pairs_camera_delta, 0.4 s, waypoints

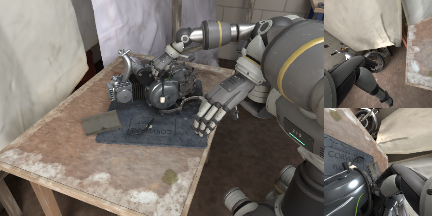R -16 -133 1116, -23 60 77, -75 39 -53, 2, tips 12 29 105, 13 50 106, 5 37 60, -8 34 53, -18 33 48. L 117 29 551, 0 81 59, 92 -23 33, 81, tips 13 10 103, 18 -89 104, 3 -90 105, -11 -90 102, -24 -88 86. Camera 739, 0 -81 -59

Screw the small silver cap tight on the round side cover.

R: position x=-1 y=+2 z=+0 rotation rx=+0.3 ry=+25.4 rz=+18.5 grip=-2 thumb thumb_x=+4 thumb_y=+15 thumb_z=-5 index index_x=+3 index_y=-16 index_z=-6 middle middle_x=+0 middle_y=+0 middle_z=-4 ring ring_x=+0 ring_y=+0 ring_z=-2 little little_x=+0 little_y=+1 little_z=-3 | L: position x=-1 y=+0 z=+0
